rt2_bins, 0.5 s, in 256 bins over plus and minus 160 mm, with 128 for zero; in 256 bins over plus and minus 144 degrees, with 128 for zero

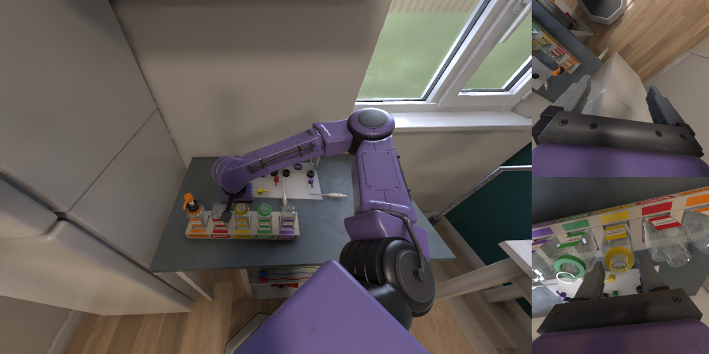R 446 -200 142, 17 -13 -98, 62 78 0, 56. L 379 250 534, 0 0 -100, 0 100 0, 94. Base. Head -38 46. Camera 114 -49 653, 55 -43 -72, -61 -79 0

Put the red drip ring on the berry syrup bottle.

0 164 87 147 127 127 128 104 128 128 128 128 128 128 0 128 128 128 128 128
